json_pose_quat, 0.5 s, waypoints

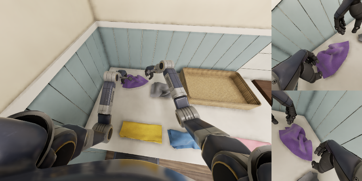R 647 -23 102, 2 5 -100, 82 56 5, 26, tips 15 28 124, 21 69 125, 4 70 125, -13 71 122, -28 73 109. L 585 170 99, 16 -4 -99, -99 3 -16, 30, tips 15 -25 124, 21 -70 125, 4 -70 125, -12 -71 122, -28 -73 109. Base. Head 8 55. Camera 106 10 662, 57 8 -82, 14 -99 0
{"right": {"position": [0.647, -0.023, 0.102], "rotation": [0.003, -0.466, -0.884, -0.029], "gripper": 0.026, "thumb": [0.015, 0.028, 0.124], "index": [0.021, 0.069, 0.125], "middle": [0.004, 0.070, 0.125], "ring": [-0.013, 0.071, 0.122], "little": [-0.028, 0.073, 0.109]}, "left": {"position": [0.585, 0.170, 0.099], "rotation": [0.044, -0.694, 0.715, -0.073], "gripper": 0.030, "thumb": [0.015, -0.025, 0.124], "index": [0.021, -0.070, 0.125], "middle": [0.004, -0.070, 0.125], "ring": [-0.012, -0.071, 0.122], "little": [-0.028, -0.073, 0.109]}, "base": [0.000, 0.000, 0.000], "head": [0.139, 0.958]}

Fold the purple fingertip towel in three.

{"right": {"position": [0.681, 0.006, 0.043], "rotation": [0.014, -0.364, -0.931, -0.016], "gripper": 0.031, "thumb": [0.015, 0.024, 0.124], "index": [0.021, 0.070, 0.125], "middle": [0.004, 0.071, 0.125]}, "left": {"position": [0.612, 0.171, 0.041], "rotation": [0.071, -0.686, 0.718, -0.099], "gripper": 0.031, "thumb": [0.015, -0.023, 0.124], "middle": [0.004, -0.071, 0.125], "little": [-0.028, -0.074, 0.109]}, "head": [0.139, 0.957]}
